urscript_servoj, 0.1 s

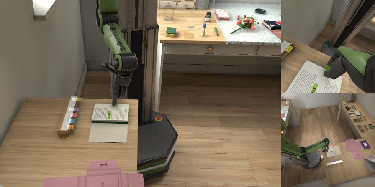R joints 1 4 84 -102 -153, 347 -244 30, 29 -34 -90, -86 33 -40, 6, tips 15 32 125, 15 62 125, 6 44 74, -10 40 66. Torso joints 891. Base. Camera 1324 -504 827, -75 29 -60, 34 94 3
servoj([0.0213, 0.0751, 1.4667, -1.7797, -2.6785])
rq_move(240)
set_thumb([0.015, 0.032, 0.125])
set_index([0.015, 0.062, 0.125])
set_middle([0.006, 0.044, 0.074])
set_ring([-0.010, 0.040, 0.066])
set_torso([0.891])
set_base([0.000, 0.000, 0.0000])

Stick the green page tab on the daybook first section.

servoj([0.0721, 0.0752, 1.3807, -1.8122, -2.6904])
set_thumb([0.014, 0.032, 0.125])
set_base([0.000, 0.000, 0.0003])
